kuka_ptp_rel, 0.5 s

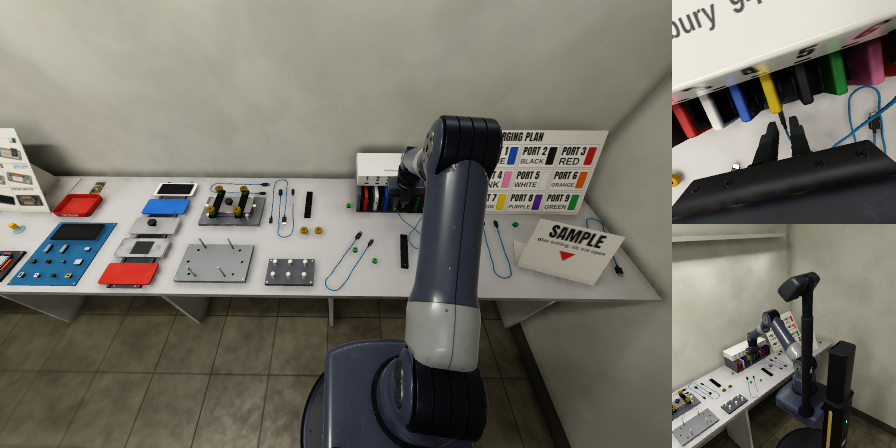R joints 7 58 67 1 46 -7, 642 -72 854, 15 -1 -99, -2 -100 0, 18. Torso joints 523. Base. Head 0 52. Camera 17 153 1541, 61 0 -79, 0 -100 0

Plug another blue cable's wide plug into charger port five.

PTP_REL {A1 0.21, A2 -7.04, A3 4.49, A4 0.00, A5 2.58, A6 -0.17}
